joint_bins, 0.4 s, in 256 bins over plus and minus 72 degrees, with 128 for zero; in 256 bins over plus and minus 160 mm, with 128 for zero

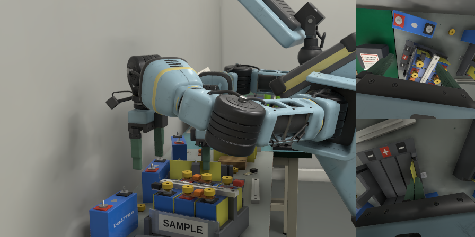R joints 126 0 -93 94 -86 87 -97, 420 85 100, 0 0 -100, -18 98 0, 1. L joints 132 72 -83 108 99 -105 38, 457 403 204, 0 0 -100, 0 -100 0, 110. Torso joints 329. Base. Camera -34 1432 511, 37 -91 -18, -93 -37 -2

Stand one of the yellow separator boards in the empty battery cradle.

127 128 127 128 127 127 128 0 128 128 128 128 128 128 128 255 128 128 128 128
